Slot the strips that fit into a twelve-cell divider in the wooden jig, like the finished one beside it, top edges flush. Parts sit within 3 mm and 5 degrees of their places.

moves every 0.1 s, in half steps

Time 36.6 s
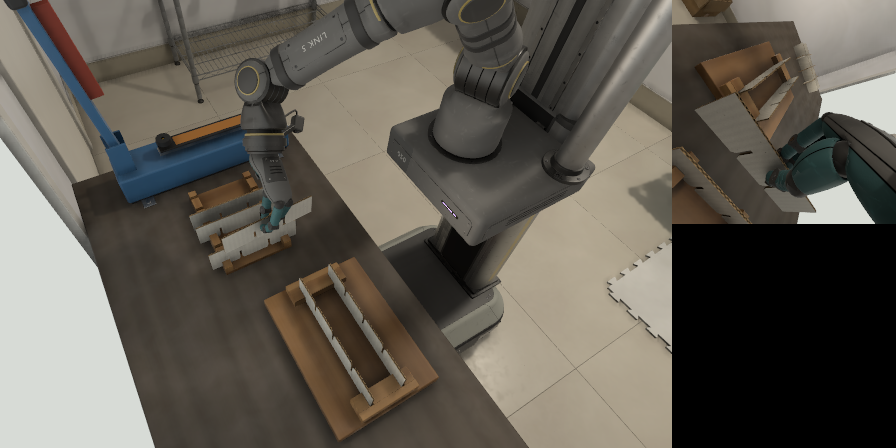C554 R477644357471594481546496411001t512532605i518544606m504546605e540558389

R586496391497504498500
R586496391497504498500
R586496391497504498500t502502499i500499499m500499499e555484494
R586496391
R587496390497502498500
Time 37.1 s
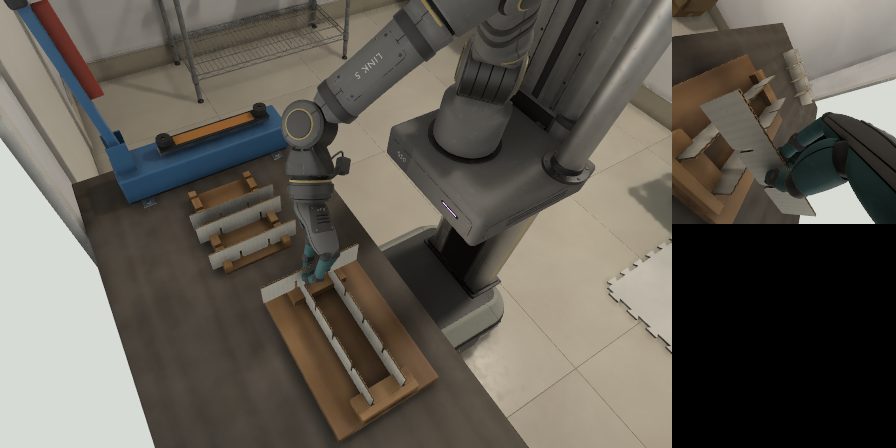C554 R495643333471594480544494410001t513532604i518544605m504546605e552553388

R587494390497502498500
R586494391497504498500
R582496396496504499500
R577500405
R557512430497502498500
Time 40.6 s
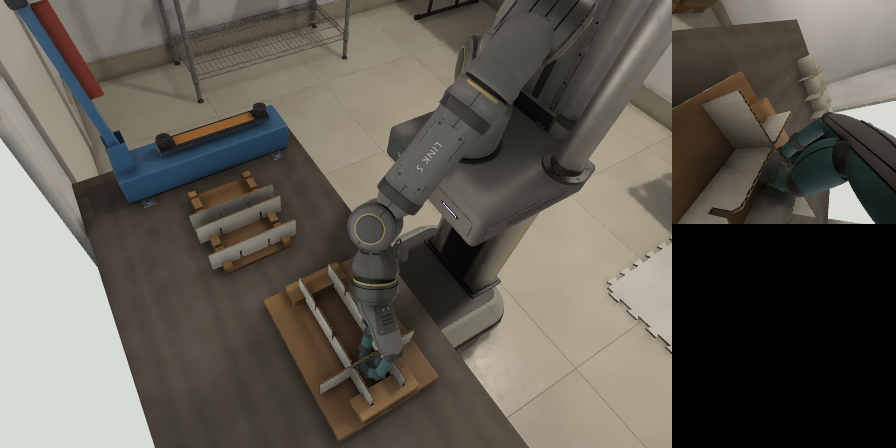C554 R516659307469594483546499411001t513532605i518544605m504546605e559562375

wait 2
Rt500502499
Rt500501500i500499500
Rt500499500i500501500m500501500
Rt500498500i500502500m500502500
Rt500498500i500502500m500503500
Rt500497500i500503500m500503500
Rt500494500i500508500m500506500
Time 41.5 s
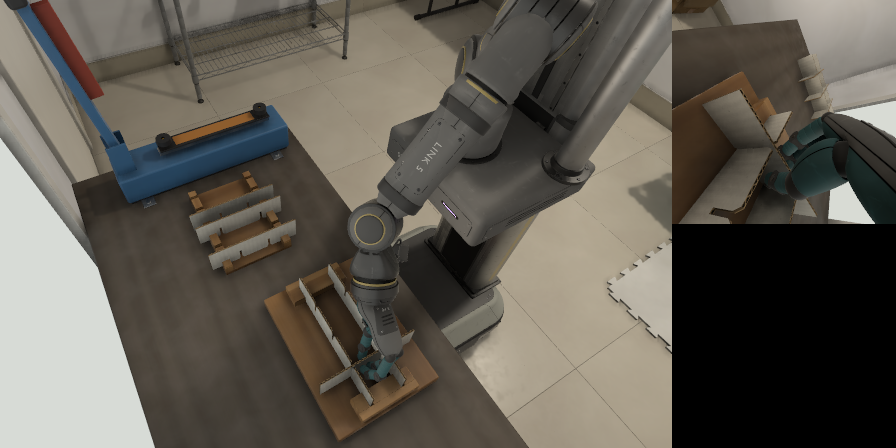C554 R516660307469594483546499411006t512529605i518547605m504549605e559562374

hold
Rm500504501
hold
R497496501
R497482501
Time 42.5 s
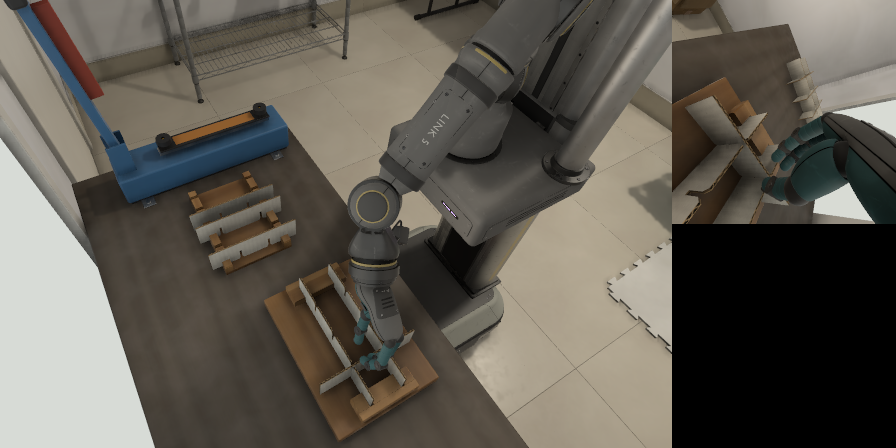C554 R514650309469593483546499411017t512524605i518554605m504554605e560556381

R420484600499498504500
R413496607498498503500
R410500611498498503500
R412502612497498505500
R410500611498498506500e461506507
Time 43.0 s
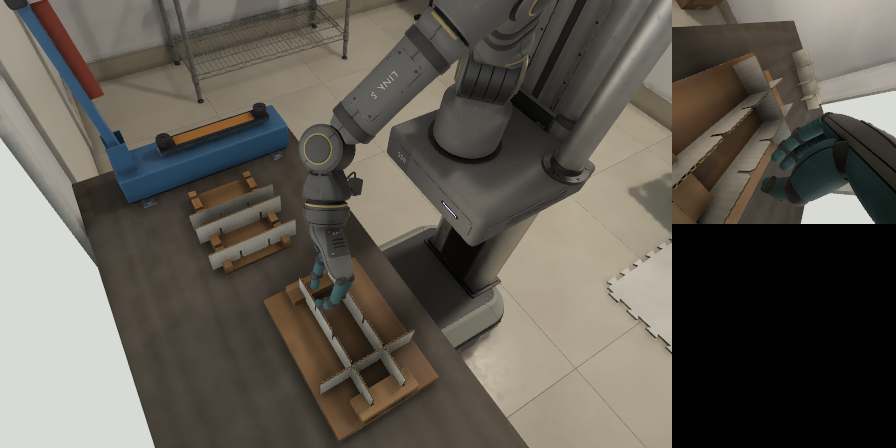C554 R496647331466592481547499412017t512524605i518554605m504554605e553554387

R412502612498498506500
R410502611499498504500
R409502612499498504500
R409502612498498503500
R412502612497498505500
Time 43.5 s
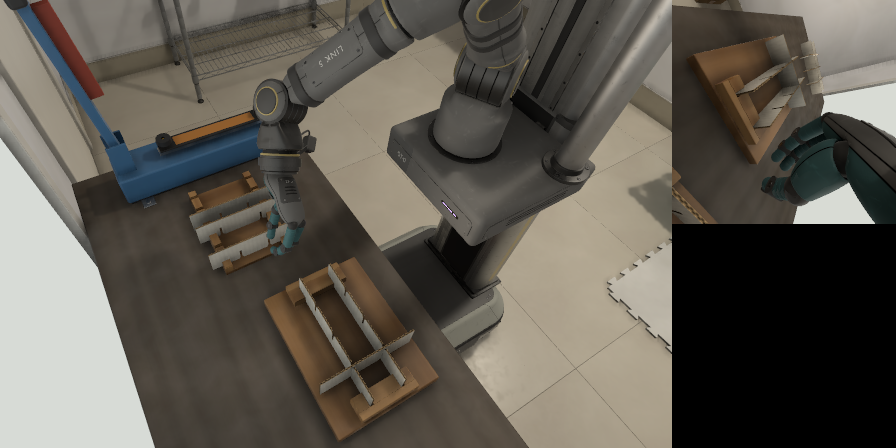C554 R479647352463591479548500412017t512524605i518554605m504554605e542557388

R412502612497498505500
R413504610498498506500
R415510604
R423520595499498504500
R445530571
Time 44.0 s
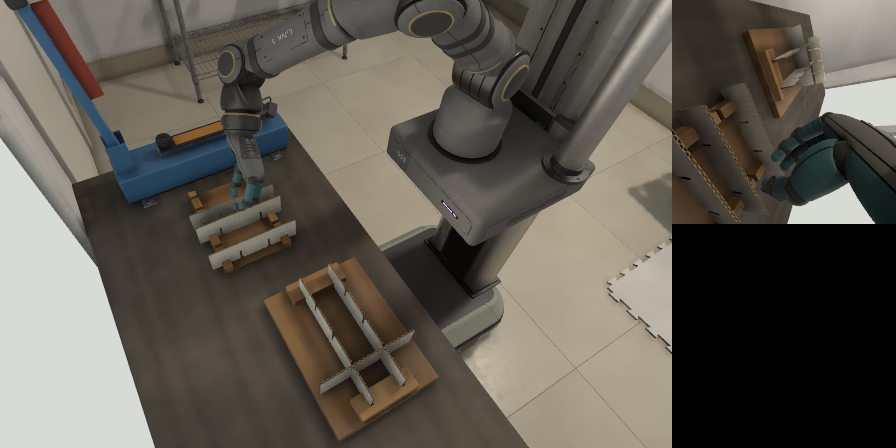C554 R461649375461589477550500413017t512524605i518554605m504554605e527566392

R465536544498500503500
R484526520
R492514509
hold
hold
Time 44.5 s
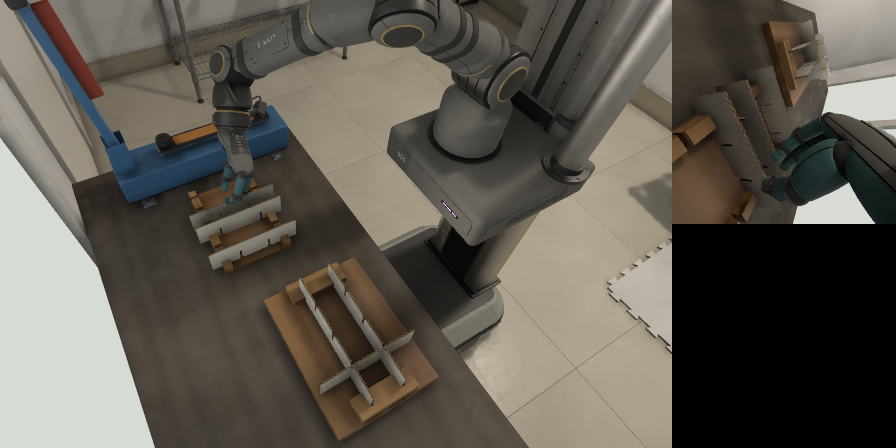C554 R455654382459588476550500413017t512524605i518554605m504554605e521570394

hold
hold
hold
R501500498
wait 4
R502508501e497508493
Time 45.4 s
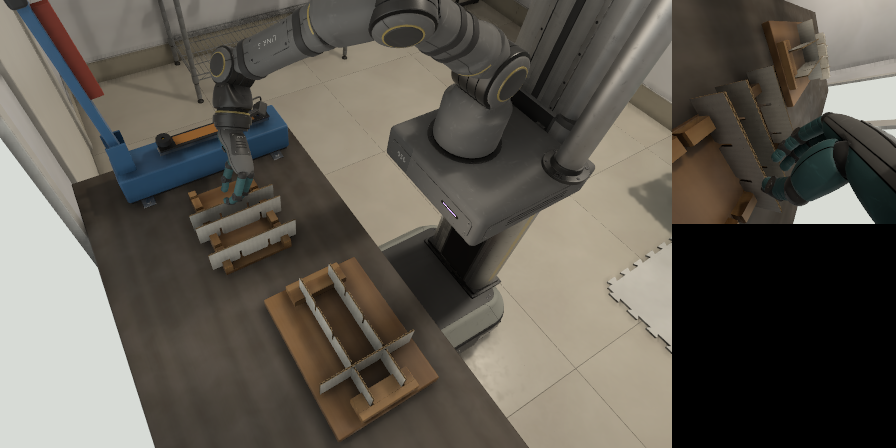C554 R455654382459588476550500413017t512524605i518554605m504554605e522570394

R502520501
R500530500
R499534502
R499532502
R499528502
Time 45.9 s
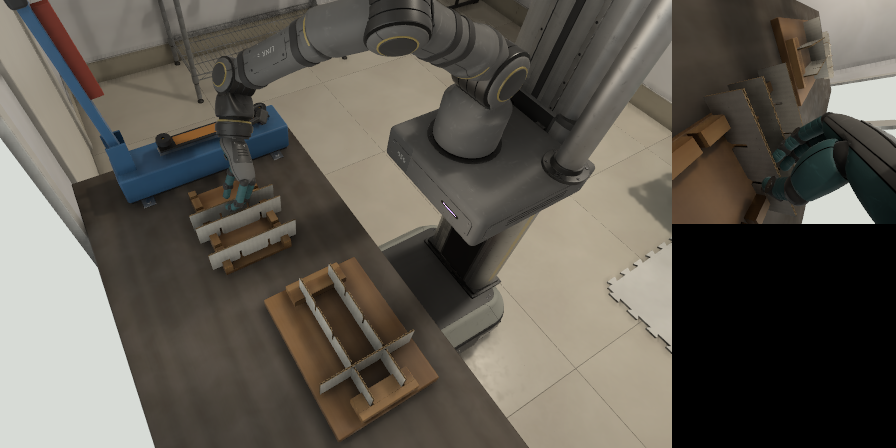C554 R455659382459588476550500413017t512524605i518554605m504554605e520574393

R500520500
hold
hold
Rt500504500i500497500m500497500
Rt500506500i500494500m500495500
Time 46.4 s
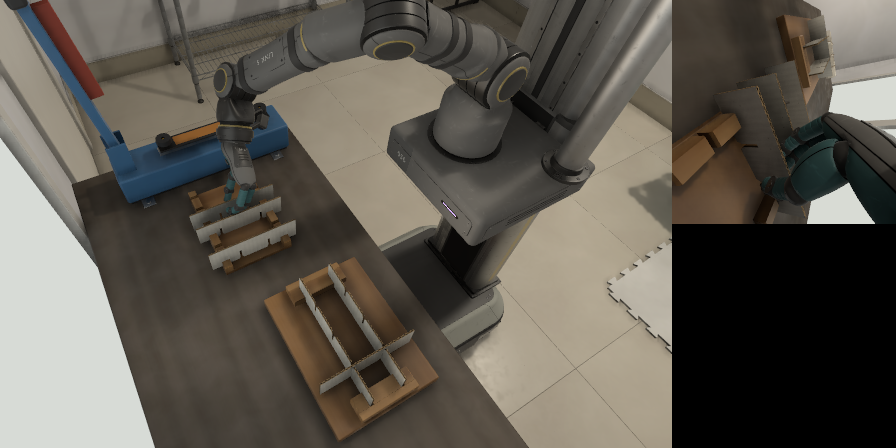C554 R455662382459588476550499413015t512525605i518553605m504552605e519575393

hold
Rt500505500i500494500m500495500
Rt500505500i500494500m500495500
Rt500505500i500494500m500495500
R499496502t500505500m500496500
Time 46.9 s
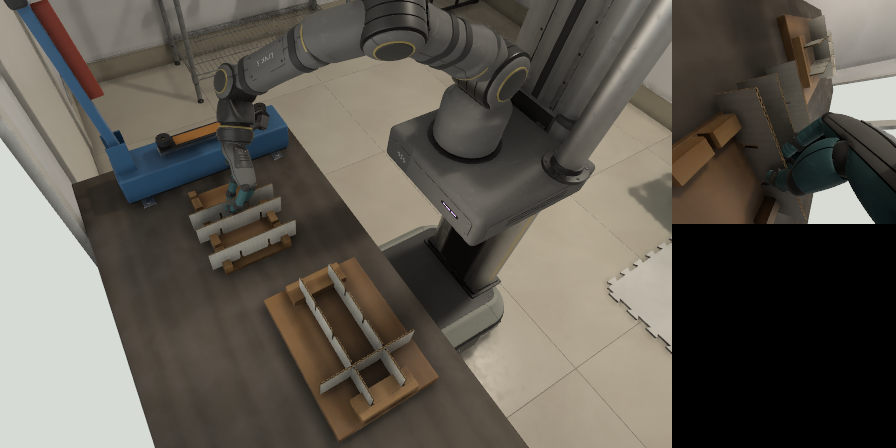C554 R455662382459588476550500413001t512532605i518545606m504545606e519575393

R499484502t500502499i499497499m500499499
R499470502
R500446500
R500428500
R500422500
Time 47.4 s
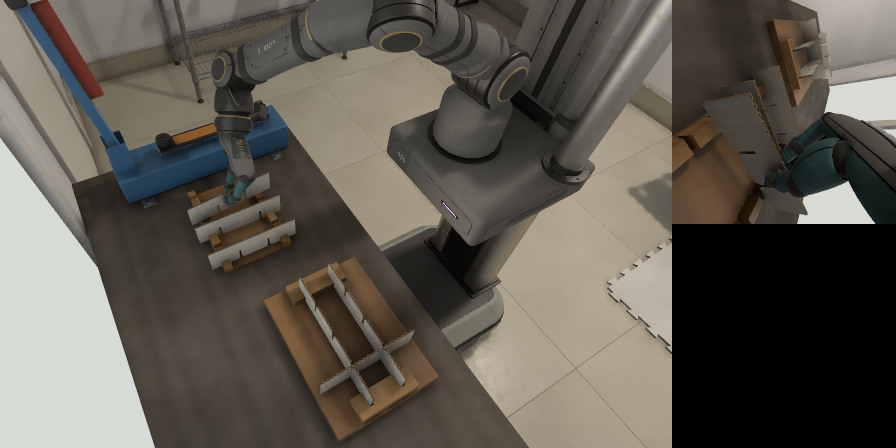C554 R455655382459588476550500413000t512530605i517542605m504545605e521571393

R499428502t501504499i500502500
R500450500
hold
hold
hold
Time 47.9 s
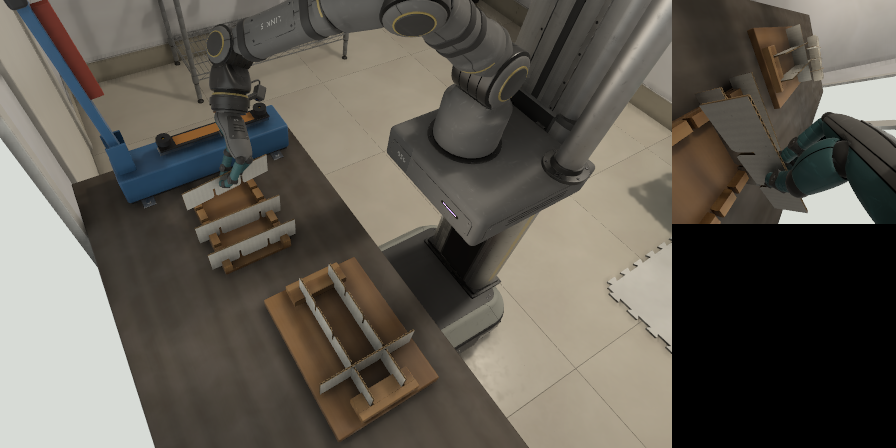C554 R455645382459588476550500413001t512530605i517542605m504545605e525566394

hold
R513500485
R529498464
R552496438498502499500
R568496421498504499500
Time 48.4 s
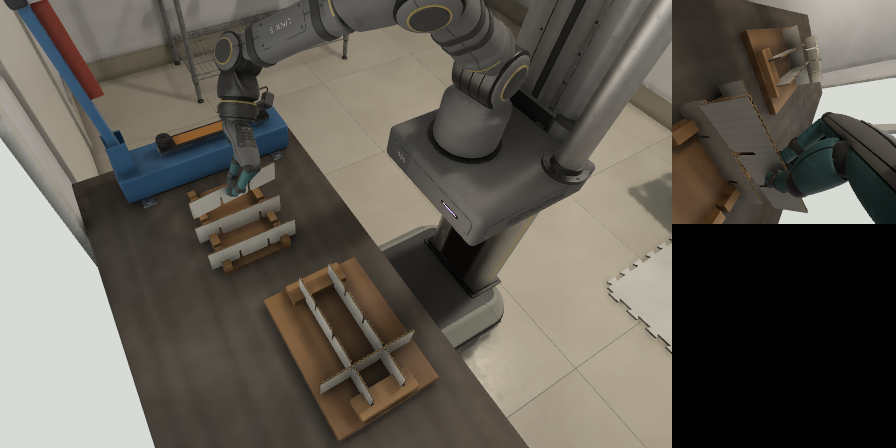C554 R459645377459588476550500413001t512530605i517542605m504545605e528564393

R579496409497506498500
R585496403e575460486
R586494401497506498500
R587494400
R587494400497506498500
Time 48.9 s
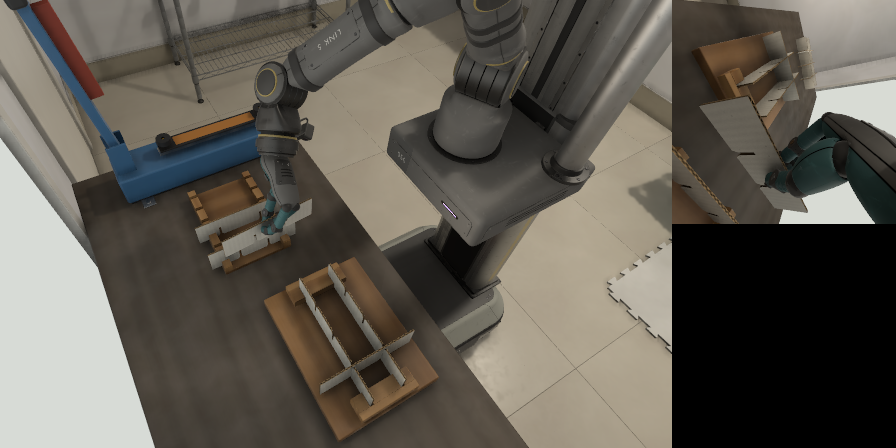C554 R478644355459588476546497411001t512530605i517542605m504545605e544555391

R587496400
R587496400497506498500
R587496400
R587494400497506498500
R586494401497506498500
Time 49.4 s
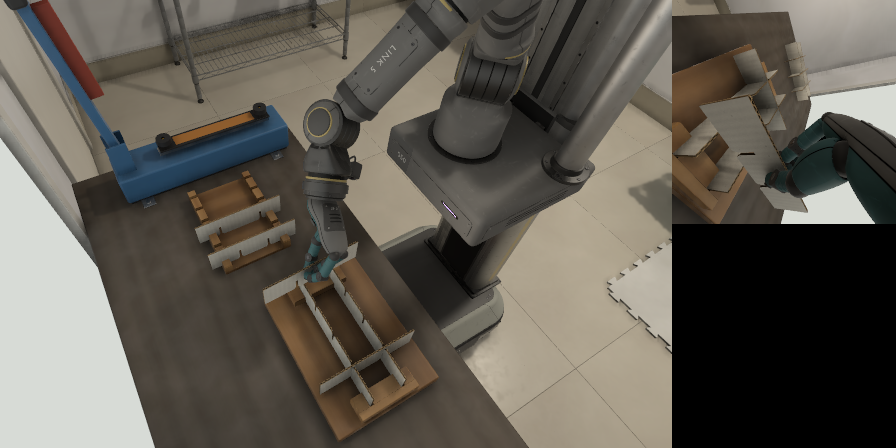C554 R496643334459588476542495409001t512530605i517542605m504545605e554551393

R583496406
R574500415497504498500
R555512436e522506479
R534522460498502499500
R515520481
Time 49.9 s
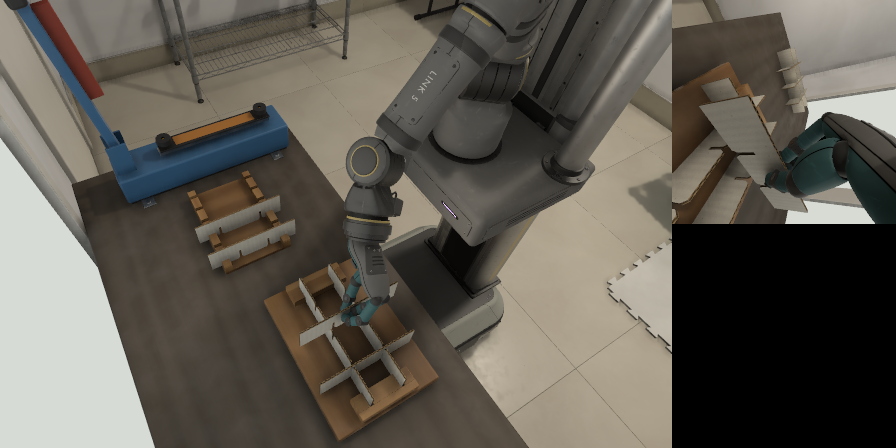C554 R509644320459588476540494408001t512530605i517542605m504545605e560551390

hold
hold
R499500502
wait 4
R498498503
hold
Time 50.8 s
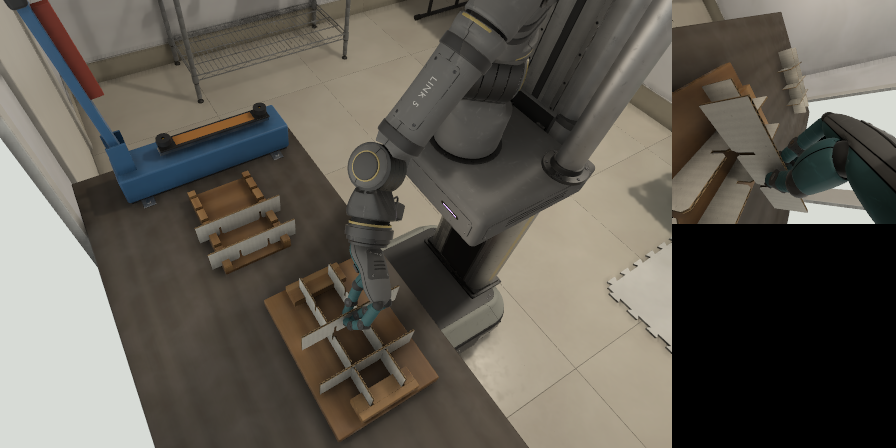C554 R509646319459588476540493408001t512530605i517542605m504545605e560551389

hold
hold
hold
R499508502498500499500
R499518502
R499528502
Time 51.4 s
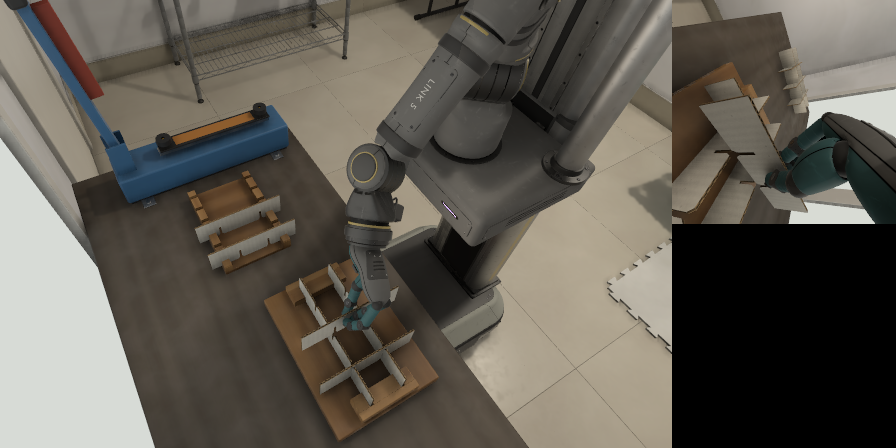C554 R509647319459588475540493408001t512530605i517542605m504545605e559552388

R497532501498500499500
R499540502
R499546502
R499548502
R500544500
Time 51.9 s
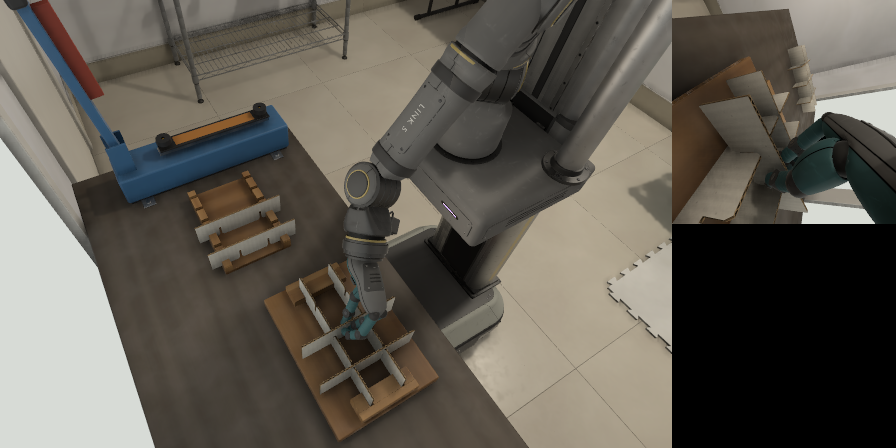C554 R509656319460588475540492408001t512530605i517542605m504545605e558556382

R500530500
hold
hold
R499502502
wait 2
Rt501502500i500501501
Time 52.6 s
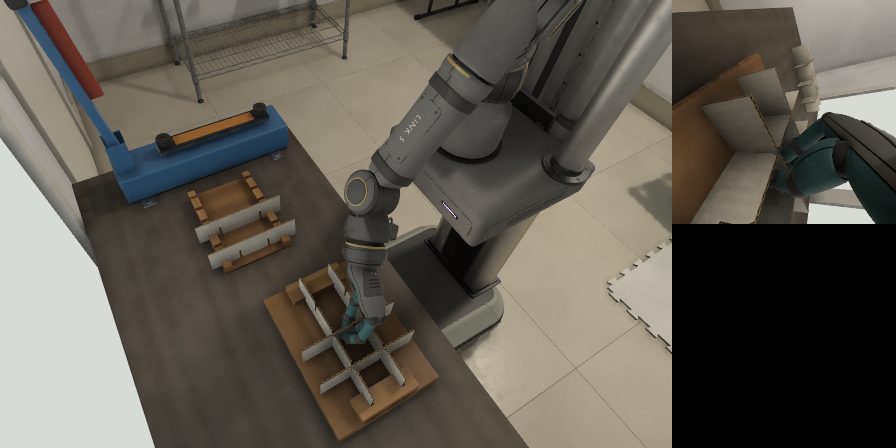C554 R509659319460588475540492409000t511530605i517542605m504545605e557558380

Rt501500500i500501500
Rt500499500m500501500
Rt500498500i500501501m500502500
Rt500497500i500502501m500503500
Rt500497500i500503500m500503500
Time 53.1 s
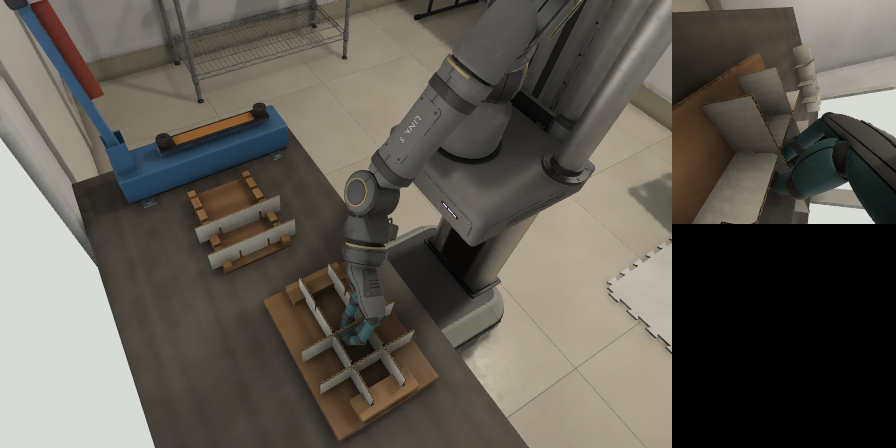C554 R509660319460588475540492408005t511528605i517545606m504547605e557558379

Rt501493500i500511500m500508500
Rt501496499i500512500m500506500
Rt501499499
Ri500503499
hold
hold
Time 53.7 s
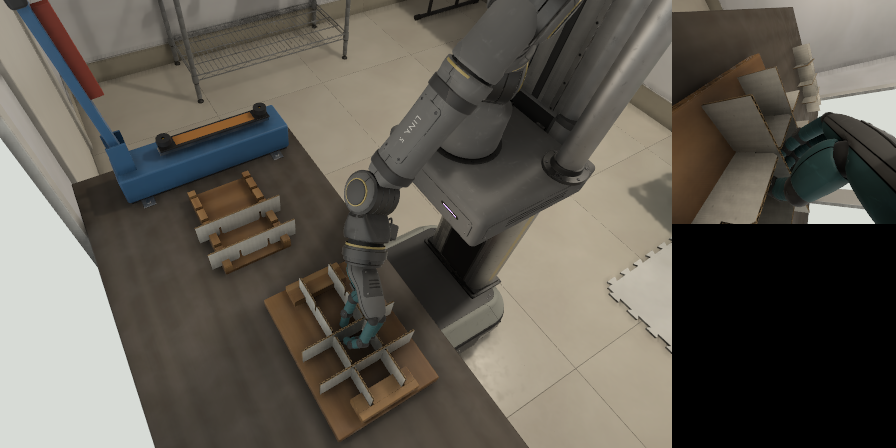C554 R509660319460588475540492408017t512524604i517555606m504554605e557558379

R499490502
R499472502
R495452504
R490434510i501499500
R471436529502498501500
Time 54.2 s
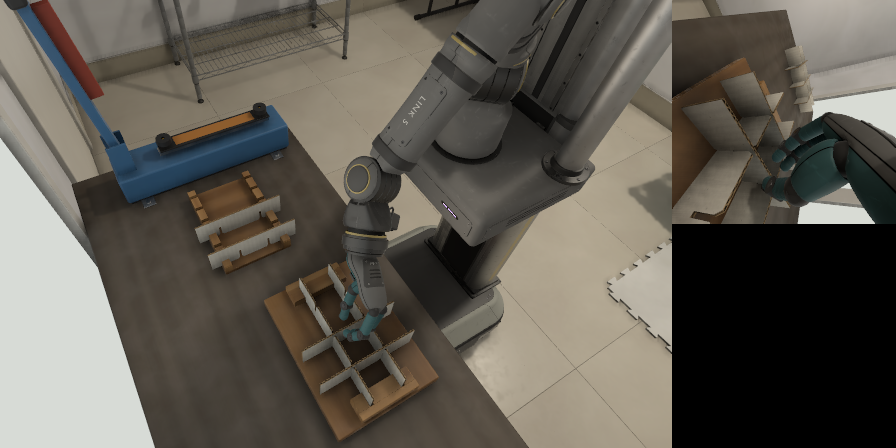C554 R509652320460588475540492409017t512525604i518554605m504554605e558554384

R443454556503496502500
R419476580503494502500e475496515
R406492593504492501500
R401500600504492501500
R400502601506492502500
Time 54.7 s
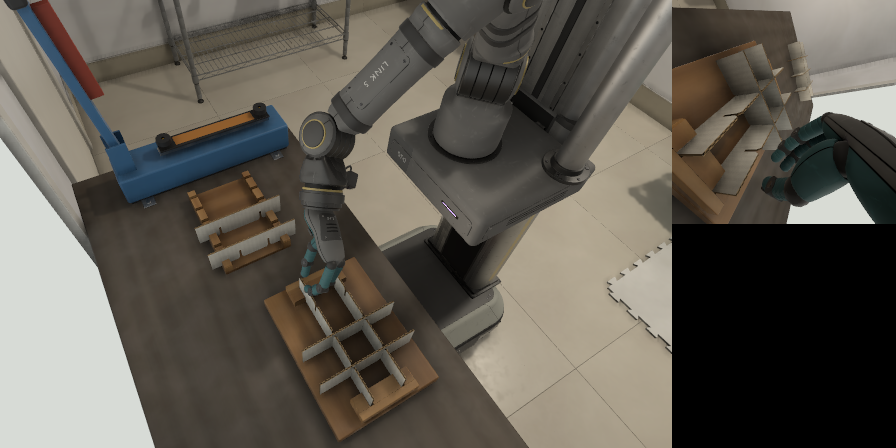C554 R492647337460588475544495410016t512525604i518554605m504554605e553553388

R400502601506492502500
R400502601506492502500
R402508598506492502500
R408516592503492502500
R425526575503494502500
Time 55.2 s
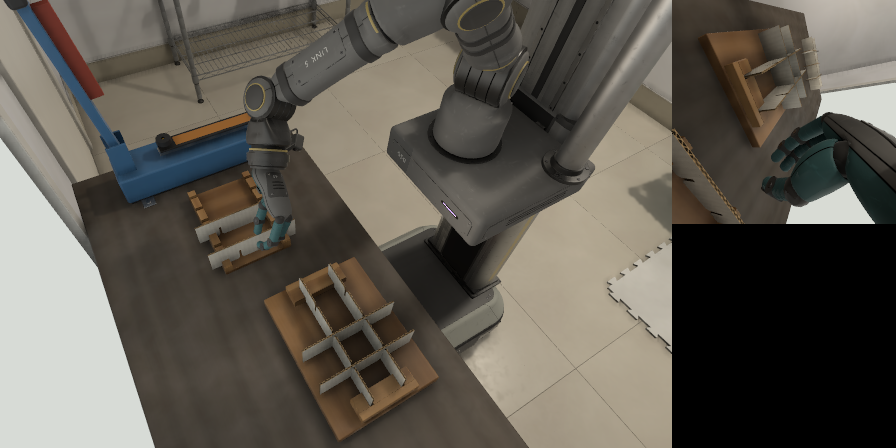C554 R472649357460588476550499413016t512525604i518554605m504554605e539559387

R451536551
R474532528
R488520511
hold
R499502502
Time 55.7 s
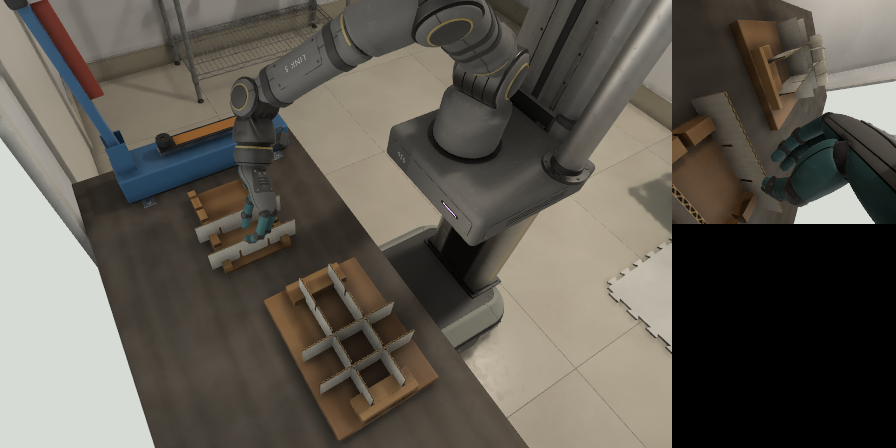C554 R467654362460588476550500414016t512525604i518554605m504554605e532565387

hold
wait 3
R500510500
R500520500e493514488
R499530502
R499532502
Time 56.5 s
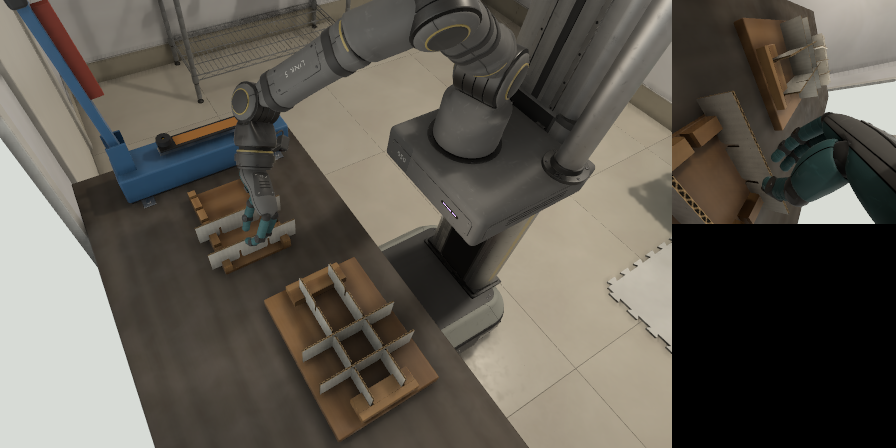C554 R467657362460588476550500414016t512525604i518554605m504554605e531566385

R499532502
R499528502
R500518500
R500510500
hold
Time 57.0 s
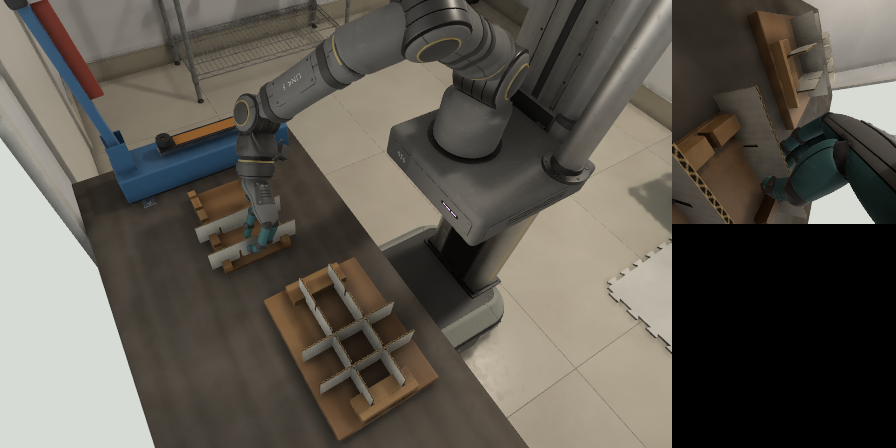C554 R467662362460588476550500414016t512525604i518554605m504554605e529569384

Rt500502500i500497500m500498500
Rt500504500i500495500m500495500
Ri500494500
Rt500504500i500494500m500495500
Rt500503500i500494500m500495500
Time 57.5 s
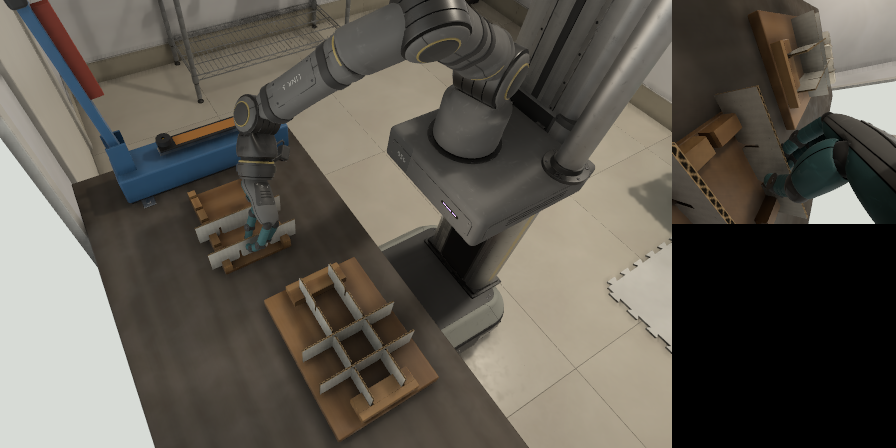C554 R467662362460588476550500414007t513528604i518548606m504549605e529569384

Rt500503500i500494499m500495500
Rt500504500i499498499m500495500
Rt500504500
Rt500501499i499497499m500500499
Rt500500499
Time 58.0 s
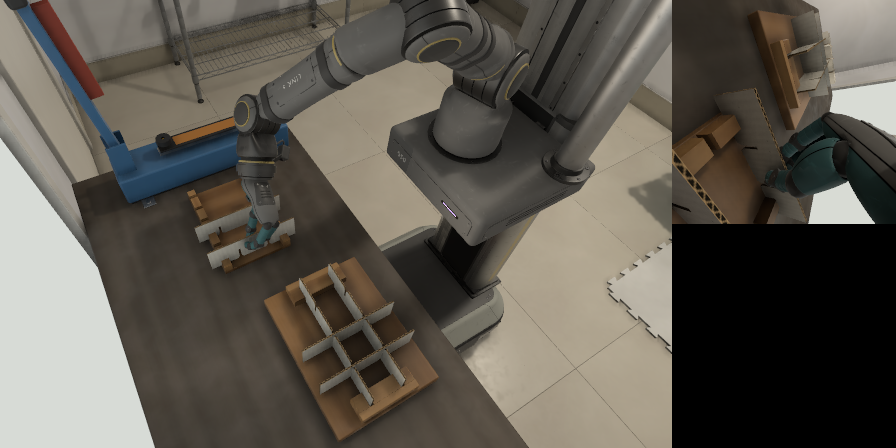C554 R467662362460588476550500414001t513531605i517545605m504544606e529569384

R499496502
R499484502i500498500
R499468502
R500446500t500502500
R500430500
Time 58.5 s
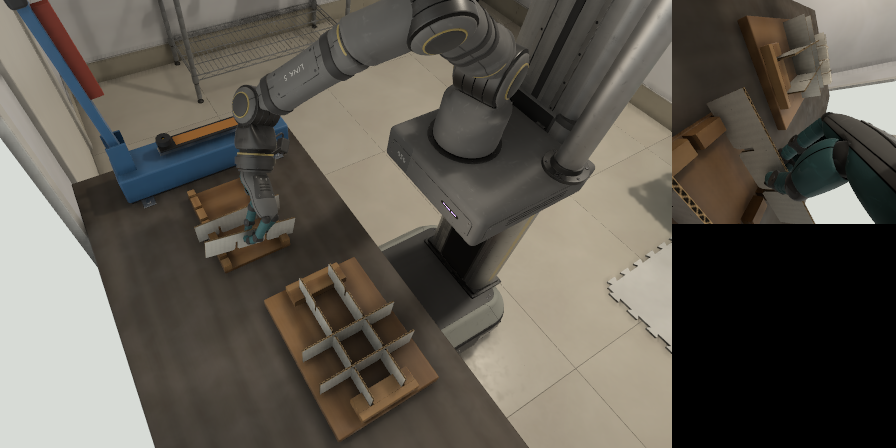C554 R467656362459588476550500413001t512530604i517544606m504544605e531567385

R500422500
R499428502m500499500
R499450502
hold
hold
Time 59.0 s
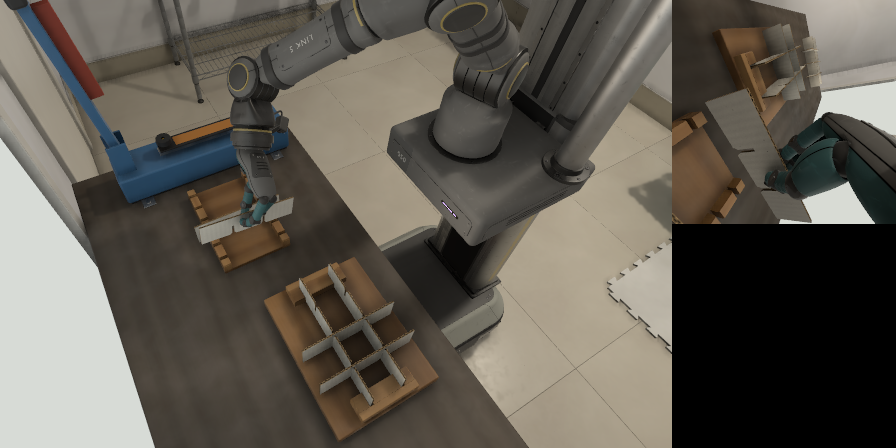C554 R467645362460588476550500413001t512530604i517544606m504544605e536561388

hold
hold
R513498487501498498500
R532496471499498497500
R555494451499498494500
R573494436499500494500
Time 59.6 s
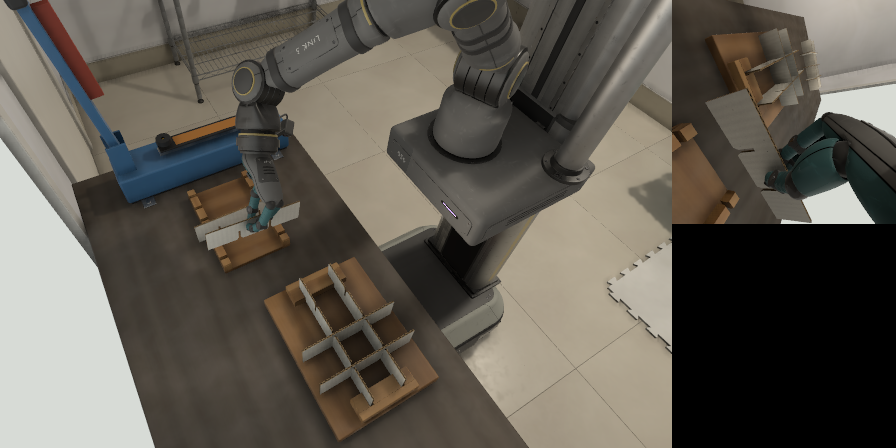C554 R471645358461589476551499414001t512530604i517543606m504544605e539559388

R587492426498500492500
R593492420498498492500
R595492420498498492500e555476504
R594492419498498492500
R589494422498498492500
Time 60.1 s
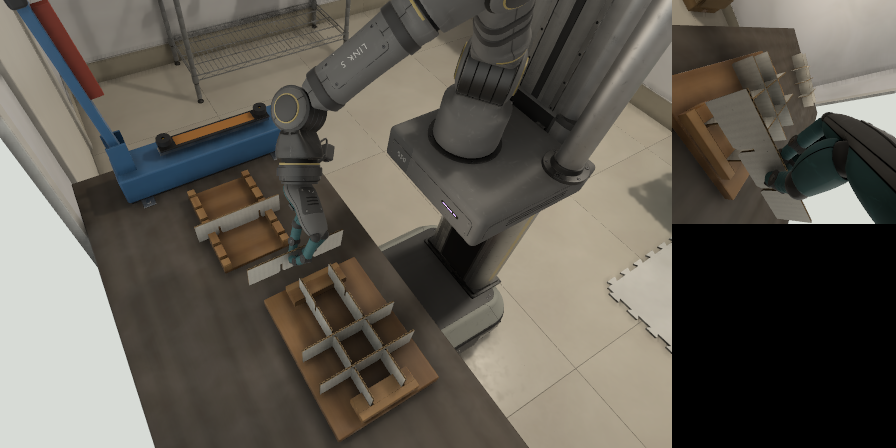C554 R490643341466591475551496414001t512530604i517543606m504544605e550553389

R582498430498498492500
R558510450
R536520469
R516518487
hold
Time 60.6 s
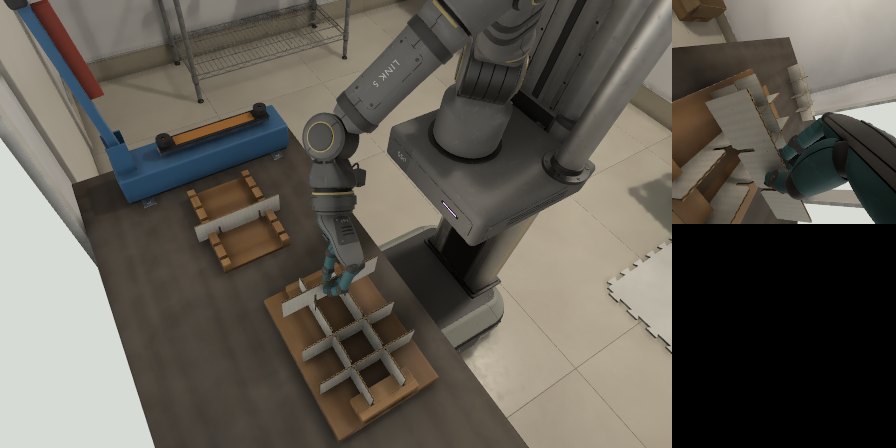C554 R502645331469592474552493415001t512530604i517543606m504544605e555552389

hold
hold
hold
R496510502
R496520502499502497500
R496528502
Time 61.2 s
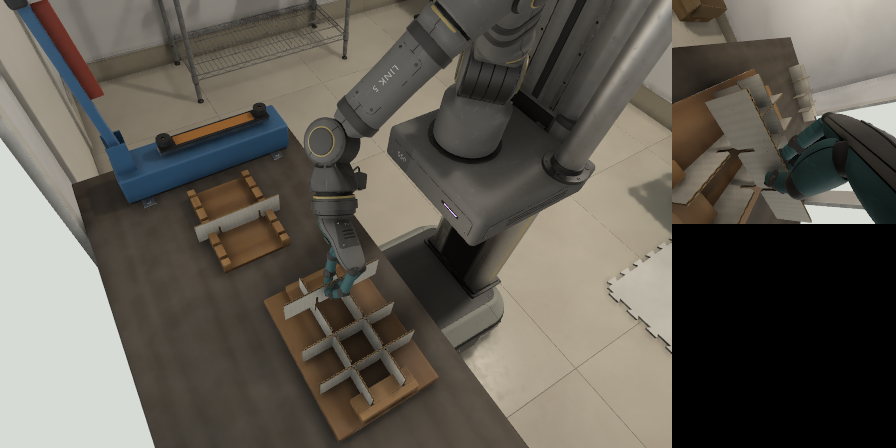C554 R502647331469592474552493415001t512530604i517543606m504544605e554553387

R499532502
R499538502500500500500
R500546500
R499548502
R499544502
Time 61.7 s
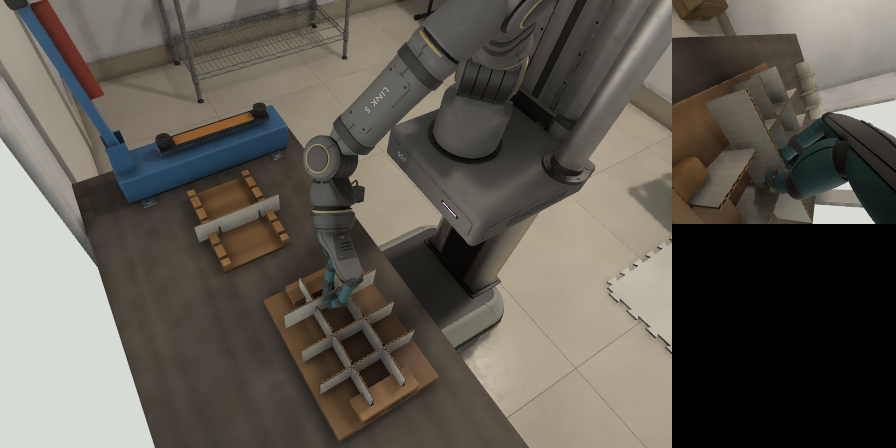C554 R502656331470592474551493414001t512530604i517543606m504544605e551557383

R499530502
hold
hold
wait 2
Rt500501500i500499500
Rt500499500i500501500m500501500
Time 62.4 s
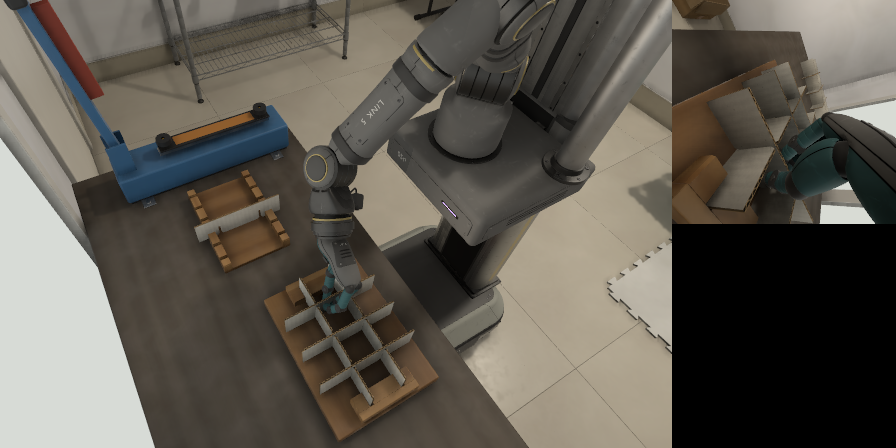C554 R502659331470592474551493414001t512530604i518544606m504544605e550559381

Rt500498500i500502500m500502500
Rt500498500i500503500m500503500
Rt500497500i500504500m500503500
Rt500494500i500510500m500507500
Rt501495500i500515499m500507500
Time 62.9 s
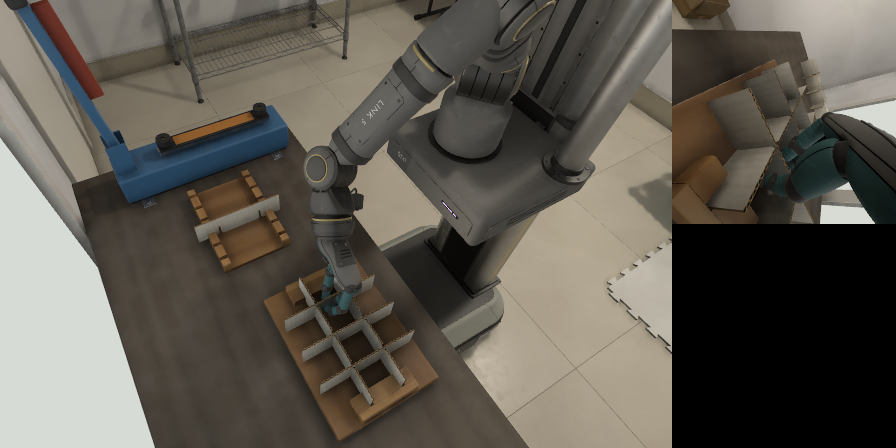C554 R502659331470592474551493414006t512527604i517544606m504548605e550559381

Rt501498500i500511499
Ri500504499
R500496500
R500484500
R499468502
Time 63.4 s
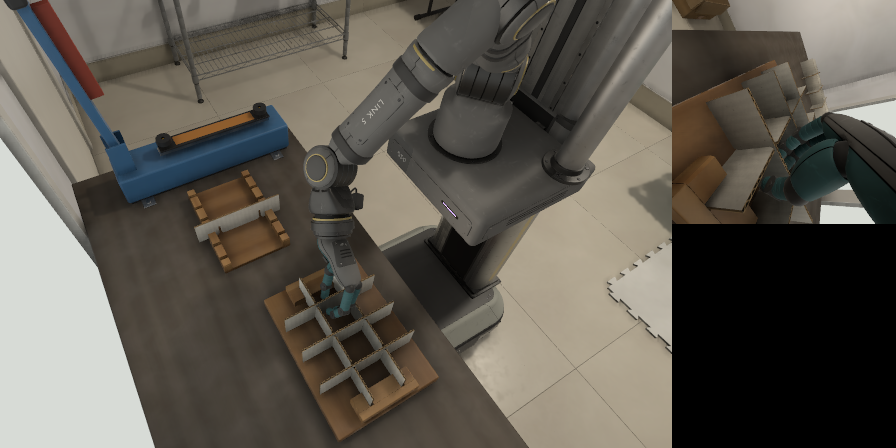C554 R502659331470592474551493414018t513524604i517555605m504554605e550559381

R499446502
R501430503t500497500i500503500m500504500
R508416510t500491500i500508500m500509500
R514410519t500486500i500513500m500514500
R525412534t500483500i500516500m500516500
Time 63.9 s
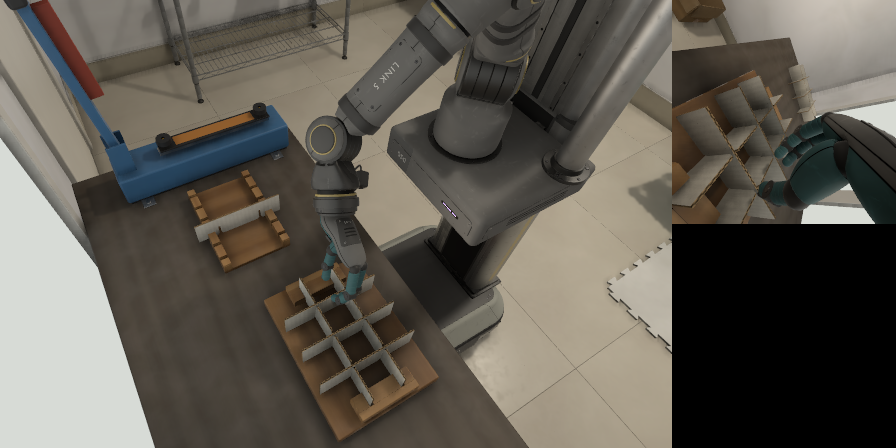C554 R503644332469592474551493414033t513516605i517562605m504563605e555551391

R535420545t500487500i500513500m500513500
R542428552t500492500
R542436552
R536448546
R527462535
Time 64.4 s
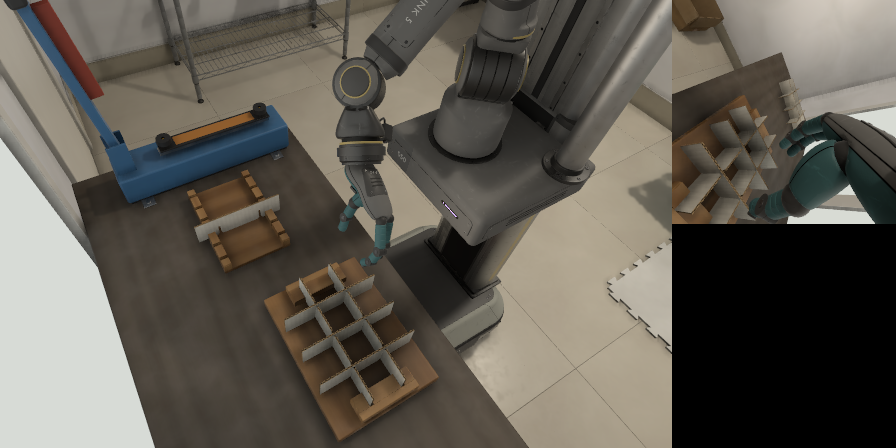C554 R511630342469592474551493414059t513503605i517575605m504575605e562544414

R515478520
R506490509
hold
hold
hold
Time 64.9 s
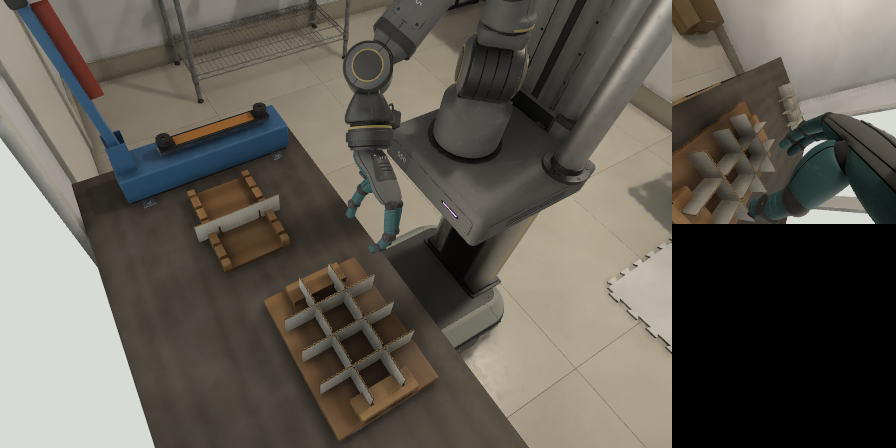C554 R513627345470592474551493414060t513503605i517575605m504575605e563543420

hold
hold
hold
hold
hold
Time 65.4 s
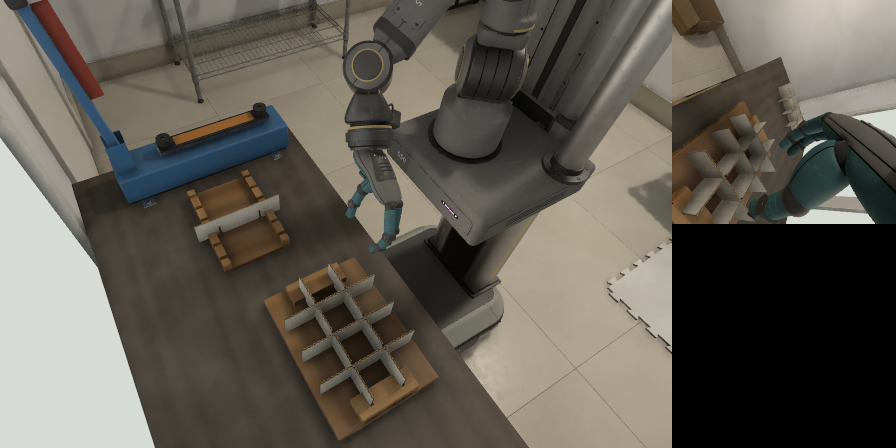C554 R513627345470592474551493414060t513503605i517575605m504575605e563543420

done
